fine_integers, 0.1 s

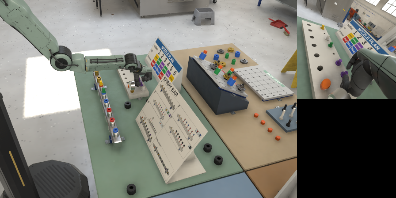R 660 -256 44, 6 1 -100, 99 13 6, 11, tips 22 35 129, 23 78 131, 8 52 90, -13 48 79. Base. Camera -339 -1176 977, 60 52 -61, 67 -74 3
65992,-25578,4430,20482,23340,771,1130,2219,3467,12883,2344,7772,13067,769,5244,8953,-1342,4843,7947,0,0,0

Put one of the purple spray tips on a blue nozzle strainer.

65999,-25590,3517,20471,23323,765,427,2220,3958,12880,2342,7308,13064,743,5223,8925,-1342,4800,7939,-9,4,0
